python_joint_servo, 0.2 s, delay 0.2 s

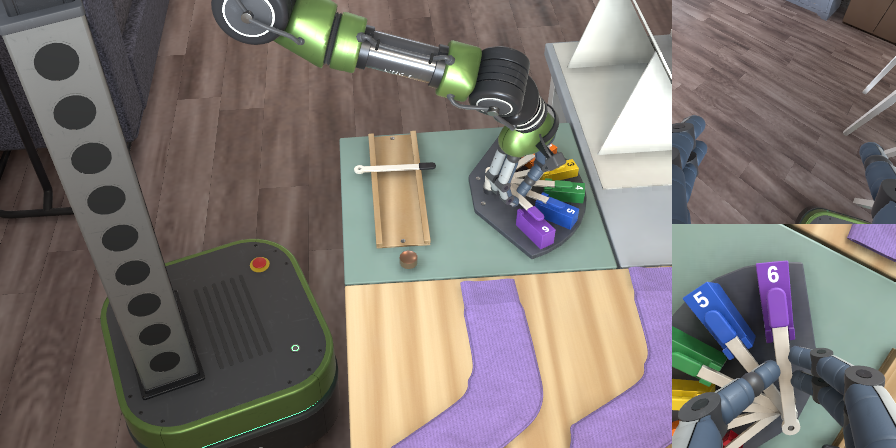R joints 30 8 67 28 -49 129, 486 -416 840, -9 -1 -100, -99 -13 9, 7, tips 0 -12 145, 12 12 147, -12 12 146. L joints 75 -20 108 54 -110 17, 311 420 991, 69 13 -71, 18 -98 0, 126, tips 0 75 145, 12 -74 147, -12 -74 147. Torso joints 819. Base. Camera -58 -1256 1780, 20 67 -71, 93 -35 -7
right.servo_j([0.518, 0.135, 1.172, 0.480, -0.859, 2.255])
right.gripper.move(0.007)
right.move_thumb(0.000, -0.012, 0.145)
right.move_index(0.012, 0.012, 0.147)
right.move_middle(-0.012, 0.012, 0.146)
left.servo_j([1.318, -0.347, 1.892, 0.941, -1.921, 0.301])
left.gripper.move(0.126)
left.move_thumb(0.000, 0.075, 0.145)
left.move_index(0.012, -0.074, 0.147)
left.move_middle(-0.012, -0.074, 0.147)
torso.move(0.819)
base.move(0.000, 0.000, 0.000)

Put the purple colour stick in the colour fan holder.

right.servo_j([0.518, 0.141, 1.147, 0.488, -0.842, 2.243])
right.gripper.move(0.000)
right.move_thumb(0.000, 0.003, 0.138)
right.move_index(0.012, 0.000, 0.142)
right.move_middle(-0.012, 0.000, 0.141)
